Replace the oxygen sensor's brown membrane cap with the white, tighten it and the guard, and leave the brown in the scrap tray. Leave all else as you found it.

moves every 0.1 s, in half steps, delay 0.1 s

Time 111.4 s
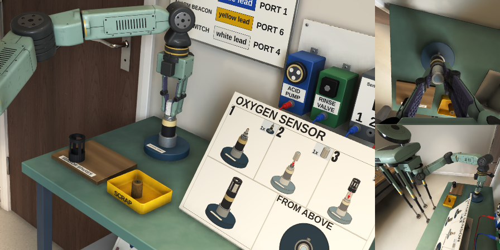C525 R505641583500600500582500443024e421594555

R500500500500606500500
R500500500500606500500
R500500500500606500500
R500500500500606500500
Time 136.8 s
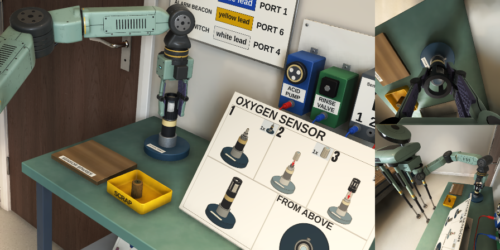C525 R505643583500600500594500535040e420591554

R500500500500610500500
R500500500500610500500
R500500500500608500500
R500500500500610500500
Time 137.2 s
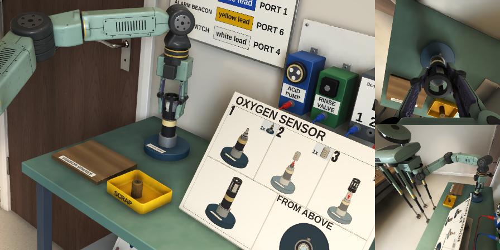C525 R505643583500600500591500457040e420594555

R500500500500608500500
R499500498500606500500
R499500498500608500500
R499500498500608500500
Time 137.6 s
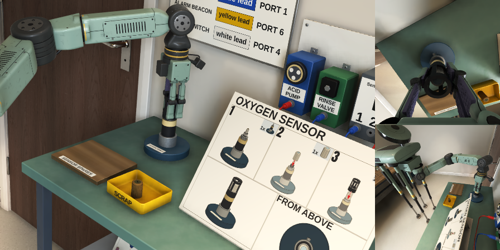C525 R506643583500600500533500406040e421597555

R499500498500610500500
R497500500500610500500
R497500500500608500500
R497500500500608500500
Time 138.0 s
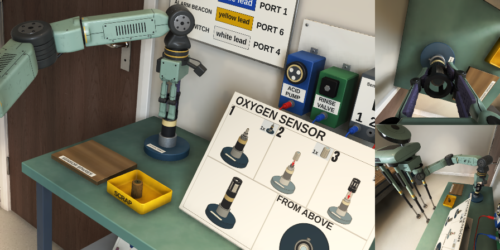C525 R506643583500600500456500410040e421599556

R498500501500610500500
R498500501500610500500
R498500501500608500500
R498500501500606500500e496494498
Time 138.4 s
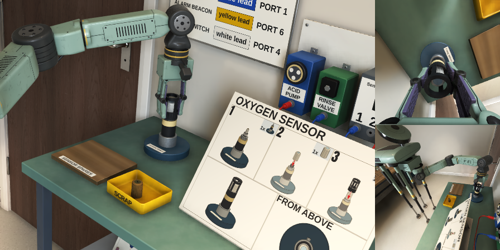C525 R506643583500600500405500470040e421601556

R498500501500608500500
R498500501500610500500
R498500501500594500500
R498500501500552500500
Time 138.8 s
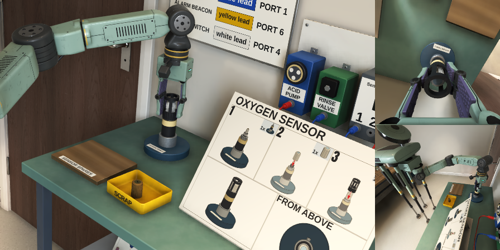C525 R506643582500600500411500546040e421601556

hold
R498500501500502500500
hold
hold
